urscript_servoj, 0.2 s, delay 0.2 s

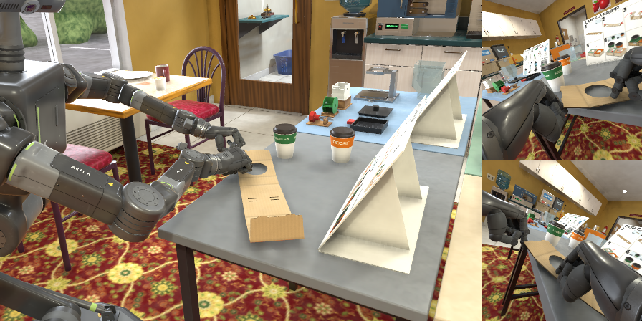R joints 66 3 -84 78 -12 -40 92, 579 204 16, 39 49 -78, 77 28 57, 0, tips 21 44 81, 17 47 124, 6 43 75, -10 40 66, -22 39 60. L joints 49 71 -64 102 -3 -15 102, 578 328 16, 45 -37 -81, -89 -10 -45, 0, tips 21 -44 80, 18 -47 124, 6 -43 75, -10 -40 66, -23 -39 60. Torso joints 183. Base. Camera 505 -986 566, 5 92 -40, 100 -7 -4
servoj([1.1465, 0.0524, -1.4680, 1.3668, -0.2180, -0.7033, 1.6022]) # right
rq_move(255) # right
set_thumb([0.021, 0.044, 0.081]) # right
set_index([0.017, 0.047, 0.124]) # right
set_middle([0.006, 0.043, 0.075]) # right
set_ring([-0.010, 0.040, 0.066]) # right
set_little([-0.022, 0.039, 0.060]) # right
servoj([0.8531, 1.2441, -1.1147, 1.7757, -0.0590, -0.2592, 1.7881]) # left
rq_move(255) # left
set_thumb([0.021, -0.044, 0.080]) # left
set_index([0.018, -0.047, 0.124]) # left
set_middle([0.006, -0.043, 0.075]) # left
set_ring([-0.010, -0.040, 0.066]) # left
set_little([-0.023, -0.039, 0.060]) # left
set_torso([0.183])
set_base([0.000, 0.000, 0.0000])

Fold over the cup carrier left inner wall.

servoj([1.1279, 0.0451, -1.4661, 1.3406, -0.2419, -0.6838, 1.6112]) # right
set_index([0.017, 0.048, 0.125]) # right
servoj([0.9068, 1.2531, -1.1522, 1.8095, -0.0020, -0.2890, 1.7524]) # left
set_thumb([0.022, -0.045, 0.081]) # left
set_index([0.016, -0.049, 0.125]) # left
set_middle([0.006, -0.043, 0.074]) # left
set_ring([-0.010, -0.040, 0.067]) # left
set_base([0.000, 0.000, -0.0002])
